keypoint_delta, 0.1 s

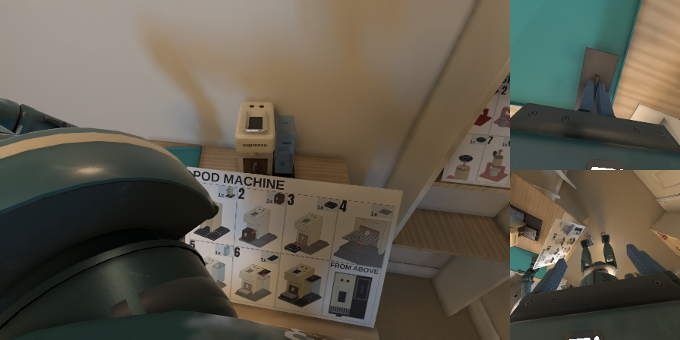R 335 -46 110, 0 100 0, 64 0 -77, 110. L -256 531 447, -1 98 21, 100 1 1, 7. Base. Head 50 41. Camera 585, 0 66 75, 100 0 0

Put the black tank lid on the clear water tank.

R500500500 L504474507493500500506501500
